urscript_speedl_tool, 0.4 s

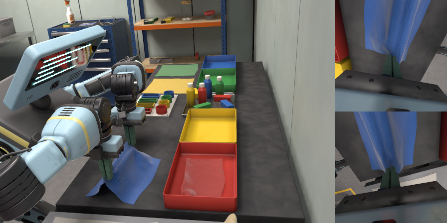R -220 541 826, 2 100 0, 97 -1 -26, 3. L -170 541 1024, 0 100 0, -97 0 26, 2. Base. Camera 618, -3 39 92, 100 8 0

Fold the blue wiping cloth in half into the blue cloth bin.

speedl(in_tool([0.013, 0.030, -0.084, 0.00, 0.00, 0.00]), a=5) # right
rq_move(250) # right
speedl(in_tool([-0.013, -0.033, -0.084, 0.00, 0.00, 0.00]), a=5) # left
rq_move(248) # left
set_base([0.000, 0.000, 0.000])
